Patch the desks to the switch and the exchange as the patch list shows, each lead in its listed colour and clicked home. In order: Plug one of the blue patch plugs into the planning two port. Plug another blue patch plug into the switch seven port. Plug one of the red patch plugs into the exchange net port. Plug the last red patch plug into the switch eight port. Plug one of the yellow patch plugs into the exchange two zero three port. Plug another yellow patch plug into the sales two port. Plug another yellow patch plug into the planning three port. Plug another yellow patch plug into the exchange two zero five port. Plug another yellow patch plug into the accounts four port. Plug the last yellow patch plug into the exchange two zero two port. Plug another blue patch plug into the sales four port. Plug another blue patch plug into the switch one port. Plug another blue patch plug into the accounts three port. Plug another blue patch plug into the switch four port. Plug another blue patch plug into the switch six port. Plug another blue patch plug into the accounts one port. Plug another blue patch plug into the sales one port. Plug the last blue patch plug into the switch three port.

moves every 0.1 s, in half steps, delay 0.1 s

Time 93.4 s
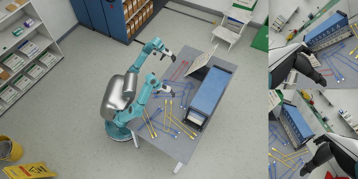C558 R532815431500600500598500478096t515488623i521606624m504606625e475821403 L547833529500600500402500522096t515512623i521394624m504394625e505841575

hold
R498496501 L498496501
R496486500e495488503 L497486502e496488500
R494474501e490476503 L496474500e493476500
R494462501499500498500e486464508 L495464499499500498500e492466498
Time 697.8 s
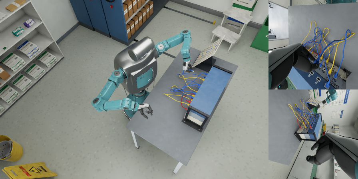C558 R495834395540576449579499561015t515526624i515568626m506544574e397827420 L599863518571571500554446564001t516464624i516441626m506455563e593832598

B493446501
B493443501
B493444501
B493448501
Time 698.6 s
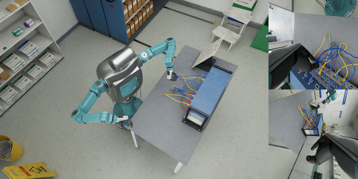C558 R460834373541576449579499561015t515526624i515568626m506544574e363827399 L564863497571570500554445564001t516464624i516441626m506455563e559832577

hold
Lt500487496
hold
hold
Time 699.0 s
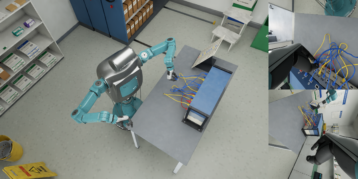C558 R461834374540576449579499561015t515526624i515568626m506544574e364827399 L565863498571570500554446564001t516464624i516441626m506455563e559832578

hold
hold
hold
hold
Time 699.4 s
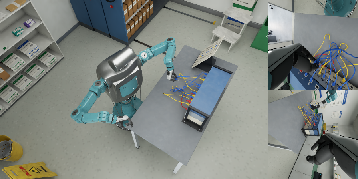C558 R461834374540576449579499561015t515526624i515568626m506544574e364827399 L565863498571570500554446564001t516464625i516441626m506455563e559832578

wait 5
L501498502
L509492508502500496500
L519484517504500491500
L525486520504502484500
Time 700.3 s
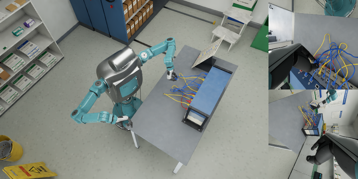C558 R461834374540576449579499561015t515526624i515568626m506544574e364827399 L566862499572569501553444564001t516464625i516441626m506455563e558831579

L530492520508504477500
L533502518513504474500
L539508517516502472500
L545512514518504471500
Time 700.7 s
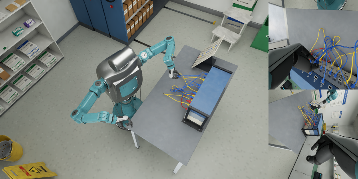C558 R461834374540576449579499561015t515526624i515568626m506544574e364827399 L573860503583556503544432558001t516464625i516441626m506455563e557830580

L547516514521504472500t500485495i503516494
L549518513524504473500t500482494i503519493
L549520513526504473500t500480492i504521491
L550520515530504476500t501477490i504524489
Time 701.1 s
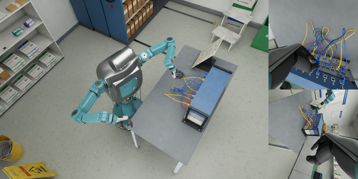C558 R461834374540576449579499561015t515526624i515568626m506544574e364827399 L584863506593537508530416545001t516464624i516441626m506455563e558833579

L552518514531504478500t502475489i505526488
L556520514530504480500t503473488i504529486
L561522514532504484500
L569526509531504487500
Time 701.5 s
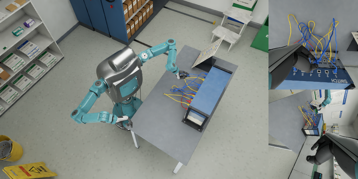C558 R461834374540576449579499561015t515526624i515568626m506544574e364827399 L596867509597520511517404524000t513463624i516442626m506455563e560836575

L573530499527504491500t506473488
L572530484516502496500
L564530475
L554528469
